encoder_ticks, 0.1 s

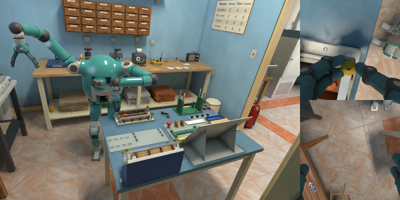R joints 29 144 -8 78 -38 101 85, 373 -481 408, 0 0 -100, 0 100 0, 126, tips 0 -75 146, 12 74 147, -12 74 147. L joints 96 61 -69 123 -92 88 -76, 407 126 76, 0 -1 -100, -94 -35 0, 14, tips 0 16 145, 12 -15 146, -12 -16 147. Torso joints 419. Base. Camera 1650 128 805, -87 19 -45, 17 98 9
2379,3688,1959,2938,1614,3193,3014,126,0,-75,146,12,74,147,-12,74,147,3141,2741,1264,3443,1005,3054,1179,14,0,16,145,12,-15,146,-12,-16,147,419,0,0,2048

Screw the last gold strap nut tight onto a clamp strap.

2380,3688,1959,2936,1614,3194,3013,126,0,-75,146,12,74,147,-12,74,147,3153,2747,1252,3444,1013,3045,847,1,0,1,138,12,-4,142,-12,-2,142,418,0,0,2048
